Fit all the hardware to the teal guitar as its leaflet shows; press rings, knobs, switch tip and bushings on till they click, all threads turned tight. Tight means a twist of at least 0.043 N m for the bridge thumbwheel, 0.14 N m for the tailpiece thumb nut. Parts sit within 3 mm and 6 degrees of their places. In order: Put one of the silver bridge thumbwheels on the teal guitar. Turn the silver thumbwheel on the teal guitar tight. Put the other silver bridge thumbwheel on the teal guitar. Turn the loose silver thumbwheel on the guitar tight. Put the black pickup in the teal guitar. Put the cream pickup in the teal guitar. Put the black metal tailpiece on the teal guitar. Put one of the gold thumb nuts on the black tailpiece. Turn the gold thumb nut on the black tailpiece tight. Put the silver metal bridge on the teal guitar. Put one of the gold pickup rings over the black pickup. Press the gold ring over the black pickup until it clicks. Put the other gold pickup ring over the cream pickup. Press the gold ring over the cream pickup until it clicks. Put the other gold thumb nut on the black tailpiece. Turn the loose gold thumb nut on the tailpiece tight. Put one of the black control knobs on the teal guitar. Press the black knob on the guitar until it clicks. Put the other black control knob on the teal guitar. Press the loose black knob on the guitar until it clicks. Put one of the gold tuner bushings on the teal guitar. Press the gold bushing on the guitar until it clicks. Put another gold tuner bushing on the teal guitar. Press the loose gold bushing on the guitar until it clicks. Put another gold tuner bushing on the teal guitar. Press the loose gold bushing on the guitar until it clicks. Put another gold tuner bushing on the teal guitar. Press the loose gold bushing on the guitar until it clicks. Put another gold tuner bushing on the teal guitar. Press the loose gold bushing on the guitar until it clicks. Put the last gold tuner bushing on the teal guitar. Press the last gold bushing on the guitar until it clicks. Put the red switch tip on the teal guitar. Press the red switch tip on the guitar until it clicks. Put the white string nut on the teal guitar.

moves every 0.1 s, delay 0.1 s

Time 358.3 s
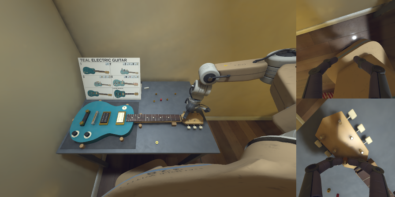C548 R560634334500600500437500423010t500486630i500512629e604539318 L420727208500600500521500598040t500528646i500472647e403603209 E480549

R499495499
Ri500498500
hold
Rt500503499i500498500
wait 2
Rt500501500i500499500
Rt500499500i500501500
Rt500496500i500504500
Rt500494500i500506500
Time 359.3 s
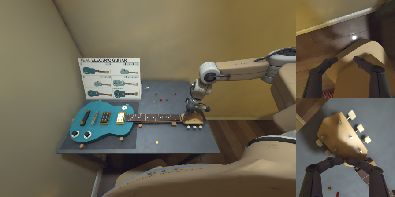C548 R560633334500600500437500423009t500486630i500511629e604539318 L420728208500600500521500598040t500528646i500472647e403603210 E480549

Rt500494500i500507501
Rt500497500
hold
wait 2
R500498499
R500495499
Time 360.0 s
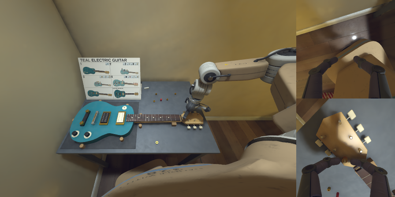C548 R560633334500600500437500423022t500480630i500518630e604539318 L420728208500600500521500598040t500528646i500472647e403603210 E480549

R500492499
R500488499
R499484498500499500500t500499500i500502500
R495481494500493500500
R488481490500486500500e493485504
